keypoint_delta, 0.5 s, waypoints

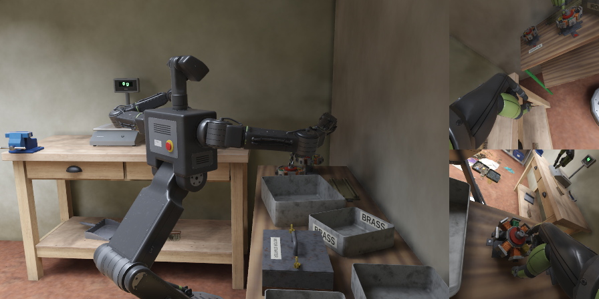R 344 444 1736, 0 100 -1, -85 0 53, 52, tips 15 3 125, 16 98 124, 6 44 74, -10 40 66, -22 38 59. L -158 341 2031, 1 100 0, -98 1 -21, 0, tips 15 -36 124, 16 -58 125, 6 -43 75, -10 -40 66, -21 -39 59. Base. Camera 562, 0 21 98, 100 2 0

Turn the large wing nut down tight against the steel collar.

R500501476500499508503499491t500500500i498488501m500500500r500500500l501500499 L500500500t500500500i500499501m499500500r500500501l500500500 B500500500
